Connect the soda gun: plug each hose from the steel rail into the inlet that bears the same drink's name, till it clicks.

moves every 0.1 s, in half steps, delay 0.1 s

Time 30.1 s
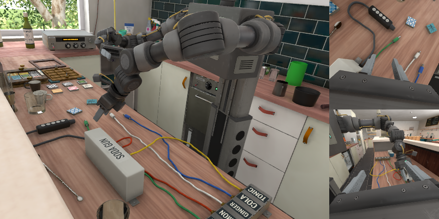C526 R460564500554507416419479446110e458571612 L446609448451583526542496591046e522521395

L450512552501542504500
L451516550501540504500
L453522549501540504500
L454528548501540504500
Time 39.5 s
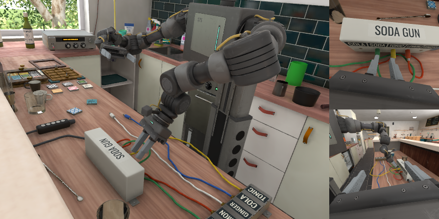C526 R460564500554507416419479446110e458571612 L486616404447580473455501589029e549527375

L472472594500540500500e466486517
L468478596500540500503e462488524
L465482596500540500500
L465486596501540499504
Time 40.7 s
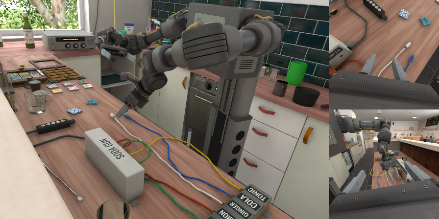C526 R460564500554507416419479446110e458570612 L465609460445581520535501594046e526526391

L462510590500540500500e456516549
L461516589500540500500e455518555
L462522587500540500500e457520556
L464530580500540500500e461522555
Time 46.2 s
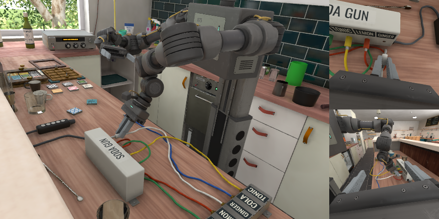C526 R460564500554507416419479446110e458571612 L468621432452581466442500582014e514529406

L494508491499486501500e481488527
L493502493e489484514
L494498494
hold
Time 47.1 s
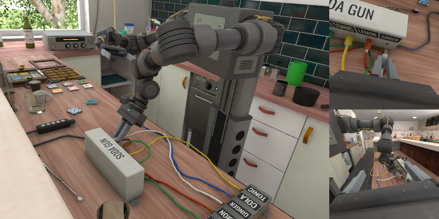C526 R460564500554507416419479446110e458571612 L466623430455581462435500576014e510528411

L483500483
L485500484
L483500486499500501500
L479498484
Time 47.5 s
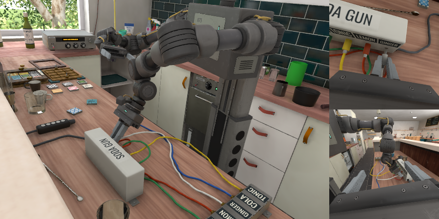C526 R460564500554507416419479446110e458571612 L463623428455581462436500576014e511528409

L479500481497500503500
L472500474
L471500476496500507500
L468500473
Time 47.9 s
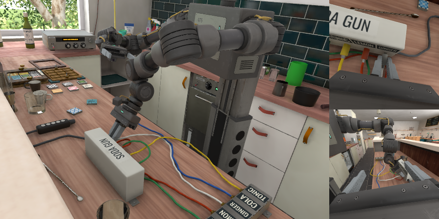C526 R461564500554507416419479446110e458571612 L461623426455581462436500577014e512528408

L466500471494498508500
hold
L480500483494498506500
L490500490497500503500
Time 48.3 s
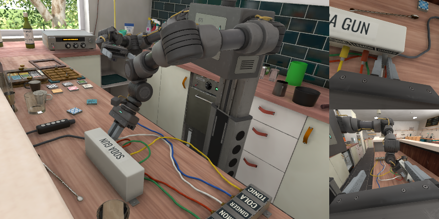C526 R461564500554507416419479446110e458571612 L460623425455581462436500577014e512529408

L497500497499500501500
L504500501
L506500503501500501500
hold
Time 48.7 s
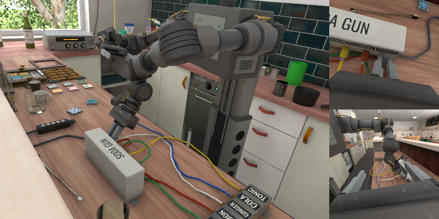C526 R460564500554507416419479446110e458571612 L460623425455581462436501576014e512528408

hold
hold
hold
L504500504499498499515
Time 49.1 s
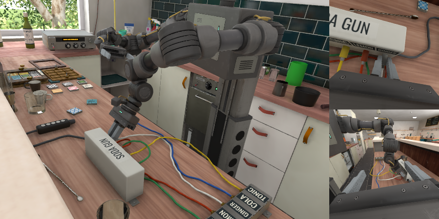C526 R460564500554507416419479446110e458571612 L460623425455581462436500577014e512528407

hold
hold
L504498501
hold
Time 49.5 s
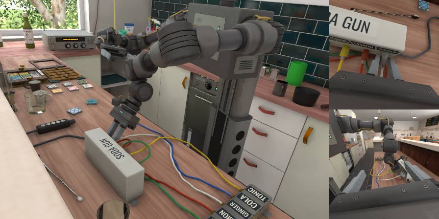C526 R460564500554507416419479446110e458571612 L460623425455581461435501576029e512529408

hold
L500498503501506499500
L504492507501512499500
L508482514500522500500e512478480
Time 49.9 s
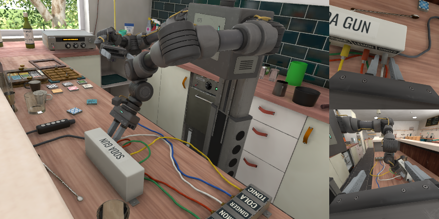C526 R460564500554507416419479446110e458571612 L460623426455581462436501577029e512528408

L514472526501532501500e517468472
L515464541500540500503
L519460557500544500500
L518460570500544500504
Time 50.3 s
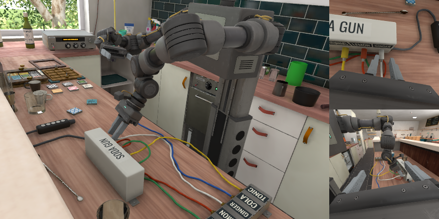C526 R460564500554507416419479446110e458571612 L463618430449581472452500588031e515523404

L516468577501542499500
L513474579501542499504
L510480582501542499500
L510484582500542500503
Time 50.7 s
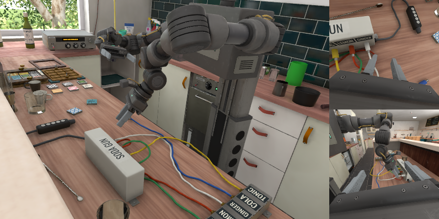C526 R460564500554507416419479446110e458571612 L466611445443581488480500598039e516519403

L509488586500542500500e491496514
L509494586501542499504e489502514
L507498588501544499500e487510513
L506504586501544499500e489520511
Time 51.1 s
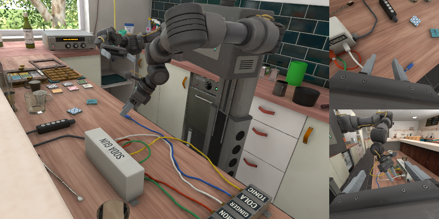C526 R460564500554507416419479446110e458571612 L467609461442582504508501600046e514518405

L506508586500542500500e487522515
Re500500500 L506516584500542500500e487530518
L506524581500542500500e487536521
L506538572501542499500e490546513
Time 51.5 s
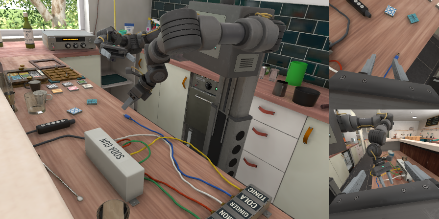C526 R460564500554507416419479446110e458569612 L468610478446582520536501593046e512522409

L502540559503542500500e497544506
L504544538501538499500
L505536520500530500500
L504524507500520500500
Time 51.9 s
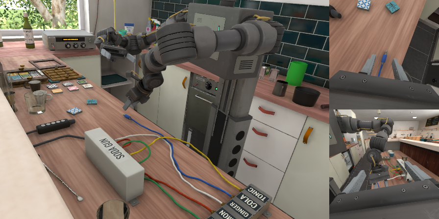C526 R460564500554507416419479446110e458571612 L469618490455582535561500580046e510530411

L501516501
L500510500
hold
hold
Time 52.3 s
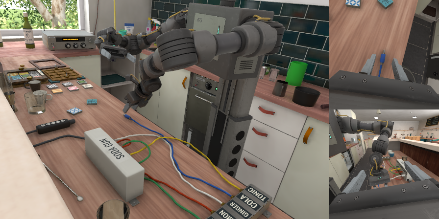C526 R460564500554507416419479446110e458571612 L470622491458582539568500574046e511534410

hold
L497510500500502500476
L494522503
L491536506
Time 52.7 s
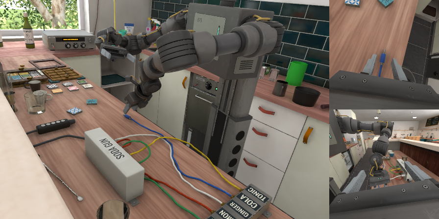C526 R460564500554507416419479446110e458571612 L469623491458582539568500573035e511534410

L491540506
L496536504
L499522501501498501500
L500510500
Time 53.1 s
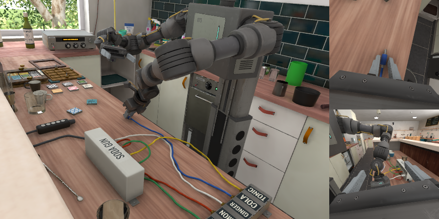C526 R460564500554507416419479446110e458571612 L468630492458582539568500573022e511540412

hold
hold
L500500500500500500478
hold
hold
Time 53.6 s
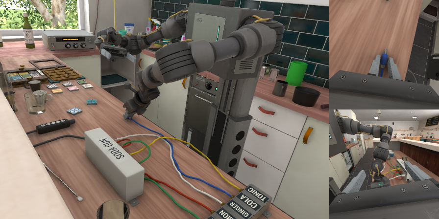C526 R460564500554507416419479446110e458571612 L468631492458582539568500574022e511542412

hold
hold
hold
L500488500500494500500
L500474497500488500500
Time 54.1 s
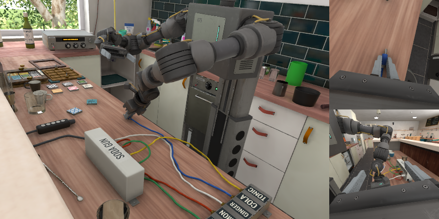C526 R460564500554507416419479446110e458571612 L468631492458582539567500574014e511542412

L503450492500478500500
L504428484500472500500e492442500
L512412469500468500500e494418497
L518406455499468499500
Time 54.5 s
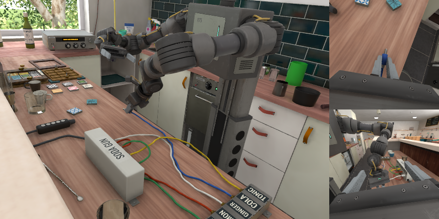C526 R460564500554507416419479446110e458571612 L469620490452582532555499583014e510536412

L528412437499468499500
L535422424500468500500
L542438411500468500500
L544450404499468499500
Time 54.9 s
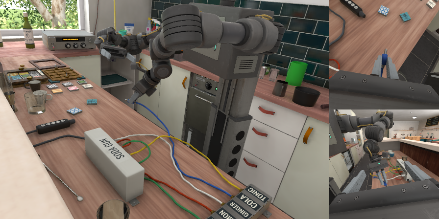C526 R460564500554507416419479446110e458571612 L474603478446581521536499593014e512519408

L545464397499468499500e542442459
L547474393499466499500e547448457
L548486392499466499500e550464454
L548494392499468499500e556478448
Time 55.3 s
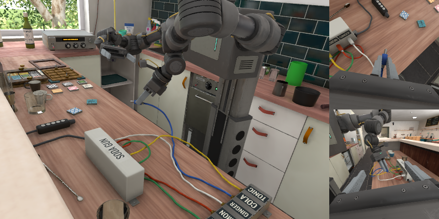C526 R460564500554507416419479446110e458571612 L483597458443582509514499599014e521507399

L547502390499468499500e562492443
L545508389500468500500e570500440
L542514389500466500500
L541520390500468500500
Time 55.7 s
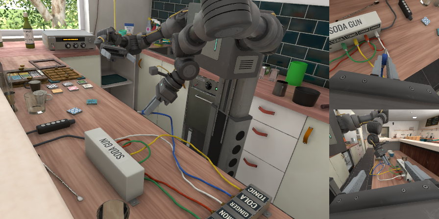C526 R460564500554507416419479446110e458571612 L492597436443582496492499600014e533505388

L538530393499468499500
L535538393499468499500e595558440
L530546393500466500500e593566446
L527552396500468500500
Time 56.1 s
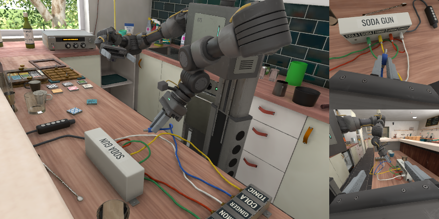C526 R460564500554507416419479446110e458571612 L499603415445582484471500596014e550512375

L517560405499468501500
L507566415499468501500
L498564435499468499500
L492554452500470500500
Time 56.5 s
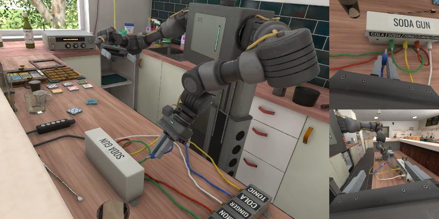C526 R460564500554507416419479446110e458571612 L502615397450582472450500587014e565524369

L489538472500474500500
L492526483499480501500
L493512490
L493504493500496500500
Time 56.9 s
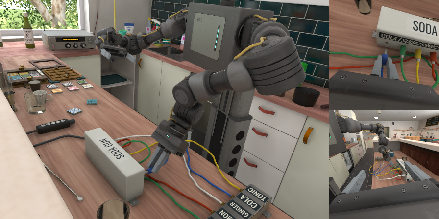C526 R460564500554507416419479446110e458571612 L500623391455582464437500577014e560529371

hold
hold
hold
L492498491
L483498486499500499500e491492503
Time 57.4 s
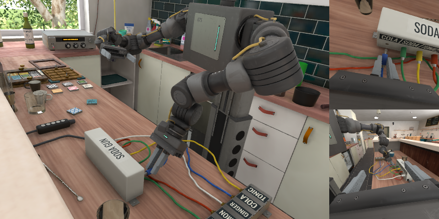C526 R460564500554507416419479446110e458571612 L500623391456582464436500577014e559529371

L482498484e491492503
L485500487e493494504
L483500486499500501500
L480500483
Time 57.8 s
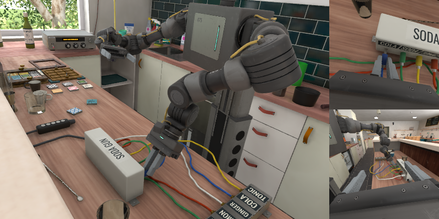C526 R460564500554507416419479446110e458571612 L496623388456582463436500577014e558528371

L476500478497500503500
L472500477497500506500
L471500476496498507500
L466500471494498508500
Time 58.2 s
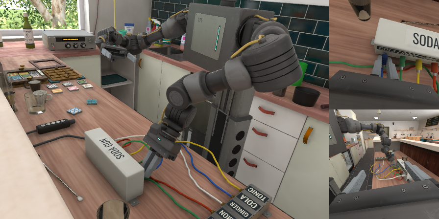C526 R461564500554507416419479446110e458571612 L494623386456582463436500577014e559528371

L472500474
hold
L478500480496498504500
L487500487497498503500
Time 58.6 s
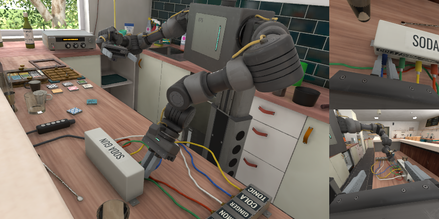C526 R461564501554507416419479446110e458571612 L494623385456582463436500577014e559529371

L494500494499498501500
L500500500
L501500501499500501500
hold
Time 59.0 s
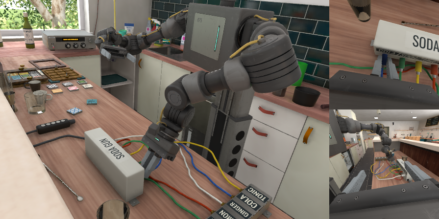C526 R460564500554507416419479446110e458571612 L494623385456582463436500577014e558528371

hold
hold
hold
L501500501
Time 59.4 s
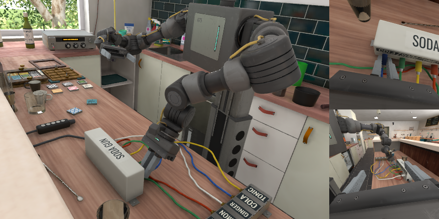C526 R460564500554507416419479446110e458571612 L494623385456582463436500577014e558529371

L503500503
hold
hold
L503500503501500499515
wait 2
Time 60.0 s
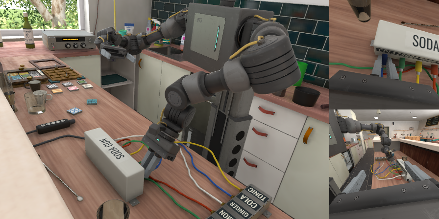C526 R460564500554507416419479446110e458571612 L494623385456582463436500576014e558529371

L501500501500500500500
L503494500
L506486503
L511468509500500500512
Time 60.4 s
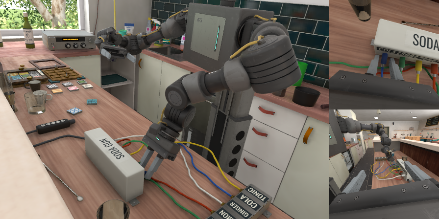C526 R460564500554507416419479446110e458571612 L494623386456582463436500576029e558528371

L518450516
L525430523500500500512e499444504
L534418529
L532422527500500500513
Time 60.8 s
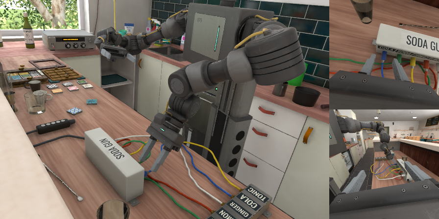C526 R460564500554507416419479446110e458571612 L497614389456582463436500577053e559522371

L525444520
L514470511
L506488503
hold
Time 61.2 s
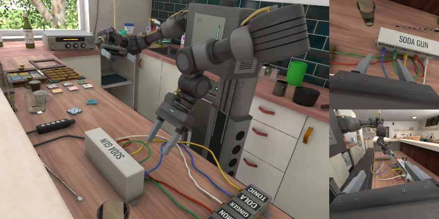C526 R460564500554507416419479446110e458571612 L502602393456582463436500577066e558513372

hold
hold
hold
hold
hold
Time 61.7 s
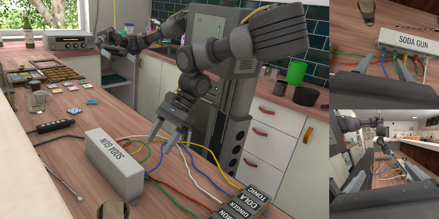C526 R460564500554507416419479446110e458571612 L503601393456582463436500577066e558512372

L499500501
hold
hold
hold
hold
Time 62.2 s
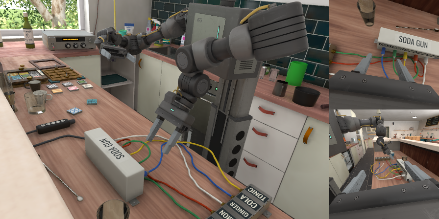C526 R460564500554507416419479446110e458571612 L502601393456582463436500577066e558512372

hold
hold
hold
hold
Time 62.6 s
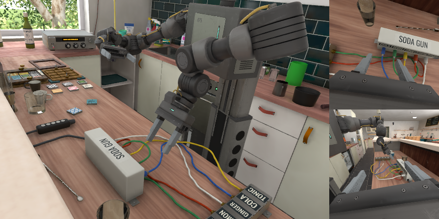C526 R460564500554507416419479446110e458571612 L502602393456582463436500577066e558512372

hold
hold
hold
hold
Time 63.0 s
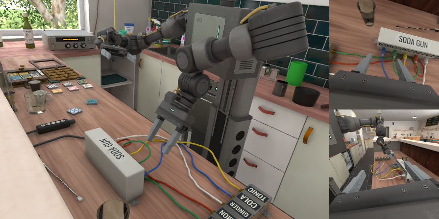C526 R460564500554507416419479446110e458571612 L502601393456582463436500577066e558512372

done
